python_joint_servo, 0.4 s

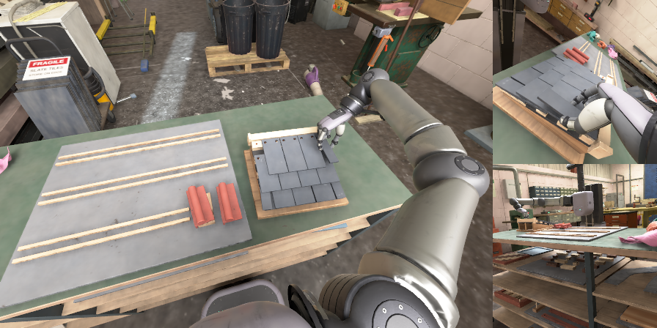R joints 98 66 83 61 -49 -104 -81, 447 -357 926, -26 3 -97, 7 100 1, 13, tips 13 22 104, 14 56 105, 6 38 52, -8 36 47. Torso joints 692. Base. Head -14 53. Camera 122 -21 1357, 59 -15 -80, -25 -97 0
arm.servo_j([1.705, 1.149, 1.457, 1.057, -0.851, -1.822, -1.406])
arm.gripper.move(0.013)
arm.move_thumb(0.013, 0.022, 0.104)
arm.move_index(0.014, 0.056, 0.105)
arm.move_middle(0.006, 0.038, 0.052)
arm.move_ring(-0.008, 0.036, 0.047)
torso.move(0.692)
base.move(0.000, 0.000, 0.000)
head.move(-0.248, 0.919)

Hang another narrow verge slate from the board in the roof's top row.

arm.servo_j([1.704, 1.147, 1.456, 1.055, -0.852, -1.820, -1.408])
arm.move_thumb(0.013, 0.020, 0.104)
arm.move_index(0.014, 0.058, 0.105)
